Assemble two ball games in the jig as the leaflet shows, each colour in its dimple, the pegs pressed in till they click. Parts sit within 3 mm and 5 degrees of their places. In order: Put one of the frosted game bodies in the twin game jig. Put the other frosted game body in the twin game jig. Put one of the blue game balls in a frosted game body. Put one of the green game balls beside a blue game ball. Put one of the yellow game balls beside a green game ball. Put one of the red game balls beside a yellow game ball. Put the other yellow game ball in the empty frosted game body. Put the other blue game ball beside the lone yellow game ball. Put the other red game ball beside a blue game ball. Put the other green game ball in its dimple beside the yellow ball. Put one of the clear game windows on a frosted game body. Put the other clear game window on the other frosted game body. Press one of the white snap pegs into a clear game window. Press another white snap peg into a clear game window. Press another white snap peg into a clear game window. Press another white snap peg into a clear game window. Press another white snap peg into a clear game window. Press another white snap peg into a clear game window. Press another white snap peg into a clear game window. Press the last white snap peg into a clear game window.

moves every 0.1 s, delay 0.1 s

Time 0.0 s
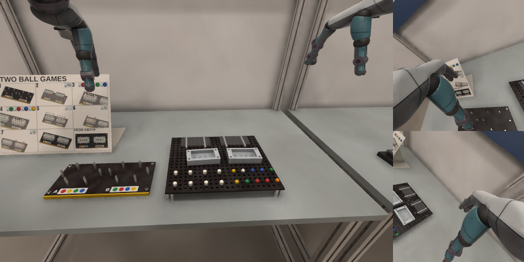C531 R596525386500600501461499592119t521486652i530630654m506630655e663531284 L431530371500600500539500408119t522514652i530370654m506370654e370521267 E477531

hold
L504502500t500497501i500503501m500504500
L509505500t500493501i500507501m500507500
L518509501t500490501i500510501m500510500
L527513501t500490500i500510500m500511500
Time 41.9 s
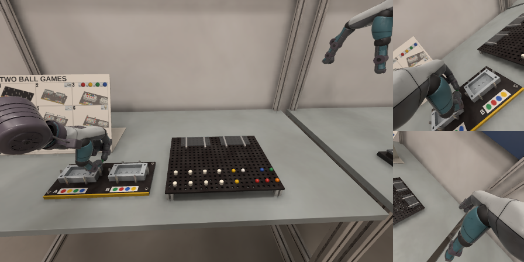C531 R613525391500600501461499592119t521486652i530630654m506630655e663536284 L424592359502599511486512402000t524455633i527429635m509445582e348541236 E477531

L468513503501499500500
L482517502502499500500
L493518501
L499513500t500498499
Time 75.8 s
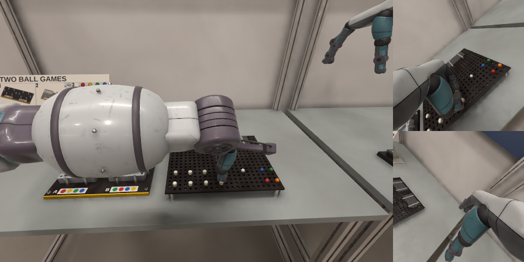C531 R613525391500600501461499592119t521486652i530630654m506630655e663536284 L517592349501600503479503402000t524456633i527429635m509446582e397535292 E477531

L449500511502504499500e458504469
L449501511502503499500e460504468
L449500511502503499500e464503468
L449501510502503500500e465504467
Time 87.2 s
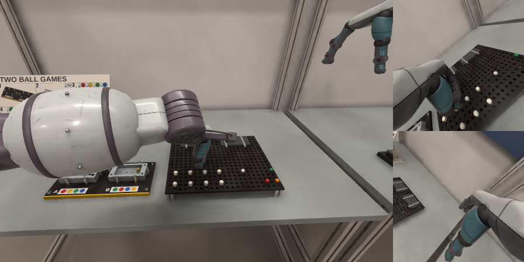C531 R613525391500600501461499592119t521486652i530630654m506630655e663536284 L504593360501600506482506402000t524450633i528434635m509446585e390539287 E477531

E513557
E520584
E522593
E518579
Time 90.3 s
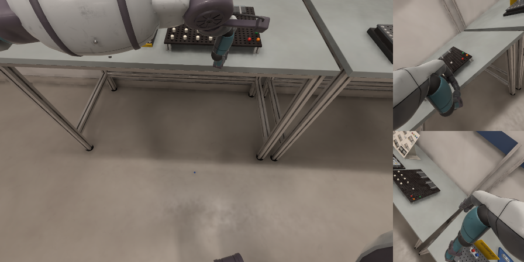C557 R630516384500600500471500596119t521486652i530630654m506630655e668527272 L518584364502600506472506404000t524451633i528434635m509446585e397530303 E483557

hold
hold
hold
hold
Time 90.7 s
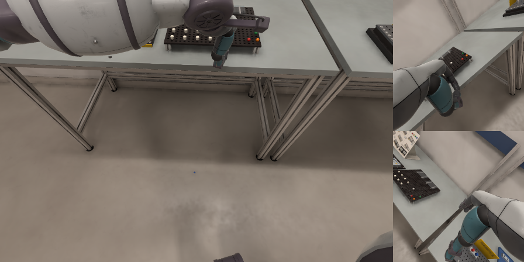C557 R630516384500600501471499596119t521486652i530630654m506630655e668527272 L518584364502600506472506404000t524451633i528434635m509446585e397530304 E483557

L497500493
L494501486t501500500i500500499m500500501
L490504476t500504500i499495500m500500503
L487508468t500508501i499491500m500502505
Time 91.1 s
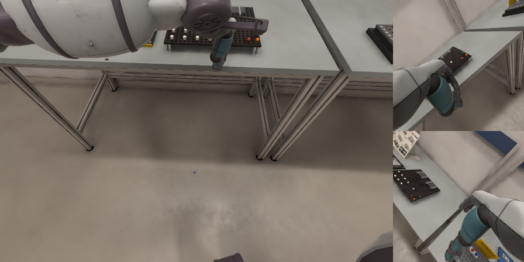C557 R630516384500600501471499596119t521486652i530630654m506630655e668527272 L516584361502600506472506404000t524451633i528434635m509446585e395530303 E483557

L485519463t500508501i499491501m500501505e479509487
L485531463499499500500t500505500m500500503e483515488
L488542471499498500500m500498503e487523490
L491550481499498501500e493530493
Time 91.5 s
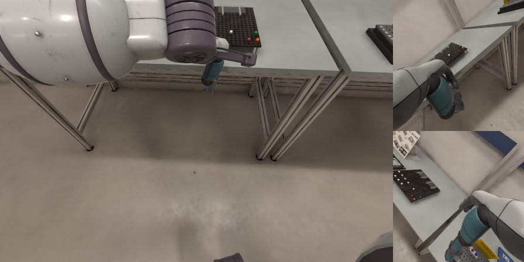C557 R630516384500600501471499596119t521486652i530630654m506630655e668527272 L511591347502600506473507404003t524459633i527424636m509447591e387535298 E483557

L495555491e499532496
L497557496499499501500e501535496
L498556498499498500500e503535496
L498556499e504535495
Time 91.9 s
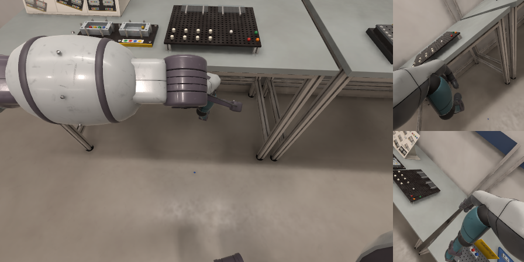C557 R630516384500600501471499596119t521486652i530630654m506630655e668527272 L508613342501600505475505403005t524459633i527423636m509445593e385548295 E483557

L498556499500498500500e504535494
L499556499500498500500e505534493
L499556499e505534492
L498556500500499500500e506534492
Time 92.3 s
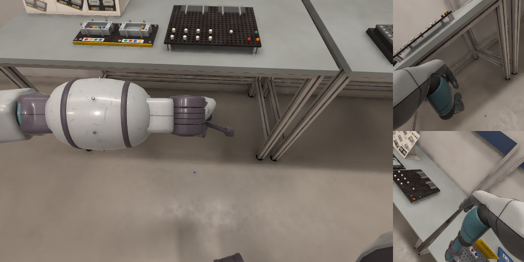C557 R630516384500600501471499596119t521486652i530630654m506630655e668527272 L507637342501600504477504403005t524459633i527423636m509445593e387562293 E483557

L497556501500498500500e507533492
L497555503500498500500e508531491
L495556505e508529490
L494555508500499500500e508528490
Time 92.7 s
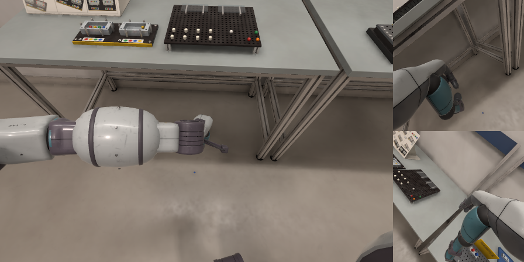C557 R630516384500600501471499596119t521486652i530630654m506630655e668527272 L506660342501600503480504402005t524459633i527423636m509445593e390576290 E483557

L492555510500498500500e509527491
L491554512500498500500e510526492
L490553514500498500500e511525492
L489552515e512524492
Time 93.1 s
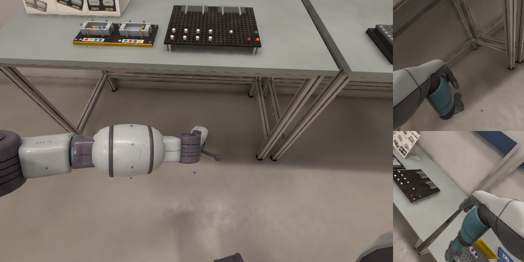C557 R630516384500600501471499596119t521486652i530630654m506630655e668527272 L503683346500600503482503402005t524459633i527423636m509445593e395587287 E483557

L489552517500498499500e514523493
L489552517e516523494
L490548516501498500500e517522494
L491543514501498500500e517521494
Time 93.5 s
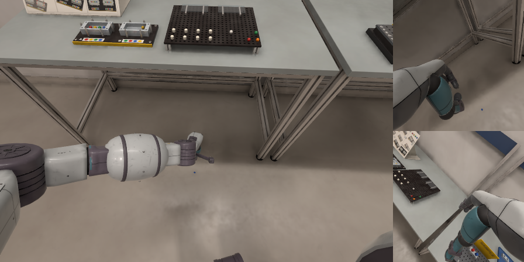C557 R630516384500600501471499596119t521486652i530630654m506630655e668527272 L499705353501600501484501401005t524459633i527423636m509445593e401596284 E483557

L493533511500498500500e515517495
L494524508e511512496
L497512505e507506498
L499504502
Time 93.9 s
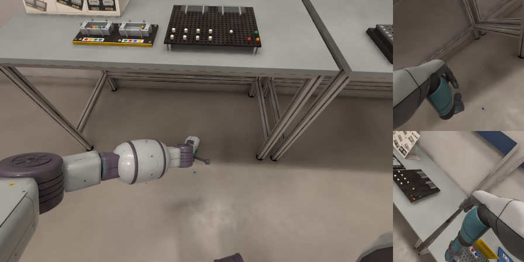C557 R630516384500600501471499596119t521486652i530630654m506630655e668527272 L496720358500600501486501401005t524459633i527423636m509445593e407603282 E483557

hold
hold
hold
R500503500e500503501 L500503500e498513491
R500508501e500509502 L500508499e497529480
